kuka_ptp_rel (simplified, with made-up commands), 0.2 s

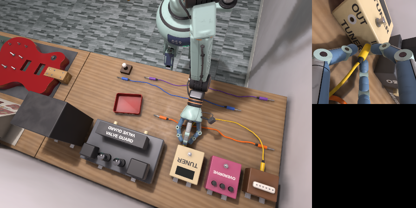R joints -18 47 113 26 -53 52, 619 125 36, 90 -6 -43, 15 -88 45, 27, tips 0 -21 146, 19 11 146, -19 10 147. Torso joints 284. Base. Camera 756 121 811, -33 -19 -93, -23 97 -12

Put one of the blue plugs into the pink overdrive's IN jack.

PTP_REL {A1 -0.21, A2 -0.82, A3 0.88, A4 0.22, A5 -0.10, A6 -0.05}
GRIP(25.8)
SET_index({index_x -0.9, index_y -0.9, index_z -0.6})
SET_middle({middle_x 1.9, middle_y -1.0, middle_z -0.5})
